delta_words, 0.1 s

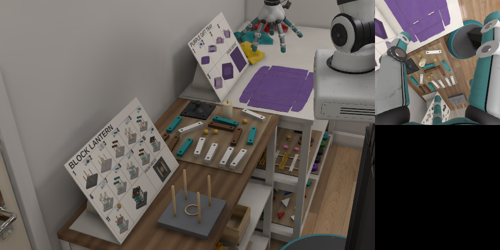R 284 735 1735, 0 100 0, -22 0 -98, 158, tips 0 -90 147, 112 -37 130, 53 73 147, -53 73 147, -112 -37 130. Base. Camera 1074, -3 54 84, 100 5 0

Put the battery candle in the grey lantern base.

R left 11 down 13 near 1t500504500i501500499m497497500r503496500l499500499 B500500500
